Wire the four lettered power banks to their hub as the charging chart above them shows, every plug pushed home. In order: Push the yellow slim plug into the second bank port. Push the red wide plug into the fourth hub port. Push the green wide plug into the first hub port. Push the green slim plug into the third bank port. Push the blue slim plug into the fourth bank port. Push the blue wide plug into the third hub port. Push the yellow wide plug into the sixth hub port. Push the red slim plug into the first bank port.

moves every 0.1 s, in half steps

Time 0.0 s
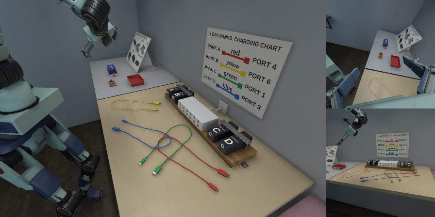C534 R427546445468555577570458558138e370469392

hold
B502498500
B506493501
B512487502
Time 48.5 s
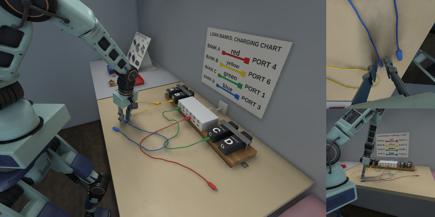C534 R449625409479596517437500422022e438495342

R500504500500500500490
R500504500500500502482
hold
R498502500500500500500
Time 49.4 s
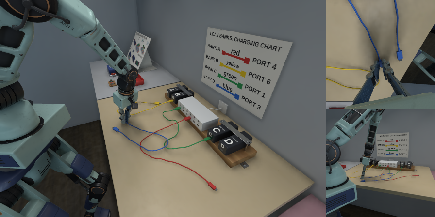C534 R449625409479596517437500423011e438495342

R511464491498508500500
R526440479494526499500
R545428467492544499500
R562440452490550497500
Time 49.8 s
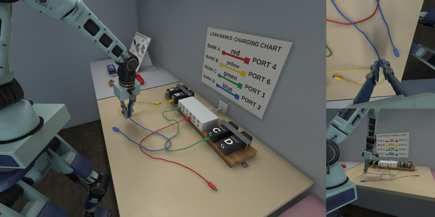C534 R456612403484597517420498440011e429487339

R575464442490550497500
R584484439492554497500
R584496437494554499500
R586500437494552497500
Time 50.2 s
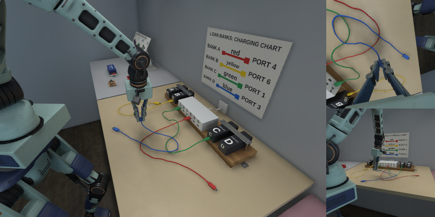C534 R475609390492598517403496476011e425484337

R586500437493552495500
R584500437495552494500e511510491
R586500435497554494500
R586502433499554494500
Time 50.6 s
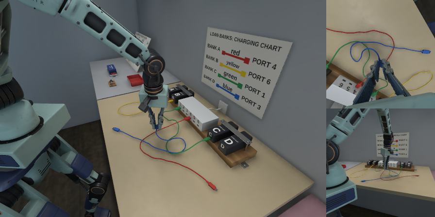C534 R494609375502599515401499517011e428487335

R586500435499554494500
R584500437499552494500
R586500437501552494500
R586502435503554494500
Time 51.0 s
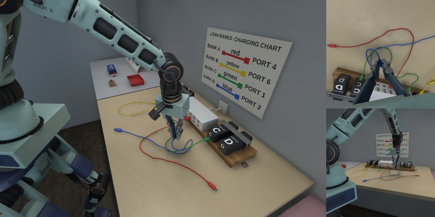C534 R512609362511598514416502554011e432492334

R586500437505552493500
R588500437505552491500
R585506441505552493500
R576514452507546493500
